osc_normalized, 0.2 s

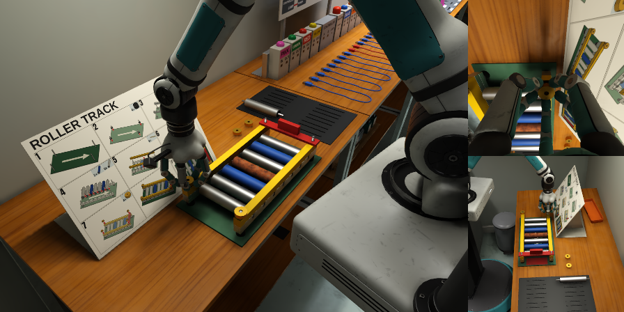R 513 183 83, 0 0 -100, 73 -68 0, 29, tips 0 -22 146, 21 -7 147, 14 19 146, -13 18 146, -22 -7 146. Base. Camera -41 501 662, 60 -50 -63, -65 -76 -1

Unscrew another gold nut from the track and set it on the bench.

[0.002, 0.001, 0.000, -0.001, 0.000, -0.030, 0.73, 0.000, 0.012, 0.000, -0.015, 0.006, 0.001, -0.004, -0.008, 0.000, 0.014, -0.020, 0.001, 0.019, 0.003, 0.001, 0.000, 0.000, 0.000]
